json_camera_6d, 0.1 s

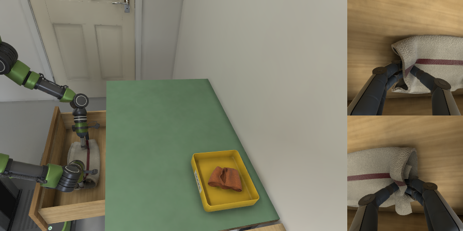R -421 302 1007, -14 59 79, 14 80 -58, 1, tips 0 -18 144, 12 0 145, -12 1 145. L -462 153 1152, -9 80 60, 25 60 -76, 1, tips 0 17 144, 12 -1 146, -12 -2 146. Base. Camera 1664, 12 -70 -70
{"right": {"position": [-0.421, 0.302, 1.007], "rotation": [0.979, -0.029, 0.199, 0.141, 0.803, -0.578], "gripper": 0.001, "thumb": [0.000, -0.018, 0.144], "index": [0.012, 0.000, 0.145], "middle": [-0.012, 0.001, 0.145]}, "left": {"position": [-0.462, 0.153, 1.152], "rotation": [0.965, -0.080, 0.248, 0.246, 0.600, -0.761], "gripper": 0.001, "thumb": [0.000, 0.017, 0.144], "index": [0.012, -0.001, 0.146], "middle": [-0.012, -0.002, 0.146]}, "base": [0.000, 0.000, 0.000]}

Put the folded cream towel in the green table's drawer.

{"right": {"position": [-0.419, 0.306, 1.000], "rotation": [0.980, -0.028, 0.199, 0.141, 0.803, -0.579], "gripper": 0.000, "thumb": [0.000, -0.008, 0.139], "index": [0.012, 0.002, 0.142], "middle": [-0.012, 0.004, 0.142]}, "left": {"position": [-0.464, 0.146, 1.155], "rotation": [0.966, -0.081, 0.247, 0.245, 0.599, -0.762], "gripper": 0.000, "thumb": [0.000, 0.008, 0.139], "index": [0.012, -0.001, 0.142], "middle": [-0.012, -0.003, 0.142]}, "base": [0.000, 0.000, 0.000]}
